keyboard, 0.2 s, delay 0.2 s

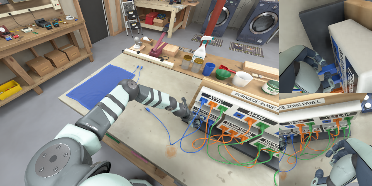R 504 331 86, -77 58 27, 64 72 29, 20, tips 14 17 90, 14 62 91, 5 37 63, -8 34 55. L 367 606 336, 100 8 0, 8 -99 13, 2, tips 11 -29 90, 15 -49 93, 5 -38 52, -9 -36 47. Base. Head 33 48. Camera 680, 0 74 67, 100 0 0

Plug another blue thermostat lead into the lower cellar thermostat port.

L> d1 r1 w2 k1 x2
